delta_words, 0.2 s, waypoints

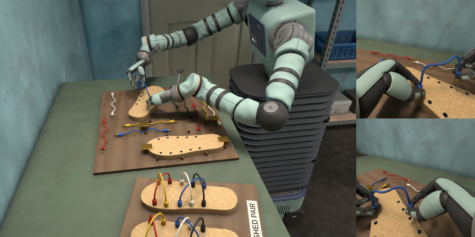R -158 557 1059, 27 70 -66, -92 -1 -38, 1, tips 13 29 104, 14 48 105, 6 37 54. L -106 582 979, -47 62 62, 80 0 60, 1, tips 12 -29 104, 14 -48 105, 5 -38 53. Base. Camera 632, 0 56 83, 100 0 0

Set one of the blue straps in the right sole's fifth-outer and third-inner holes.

R left 1 down 2 away 1 tipnear 4 cw 1 tipright 2 close 1t502512496i502489496m500500501 L right 0 tipaway 0 close 1t502488496i502512495m500501501 B500500500
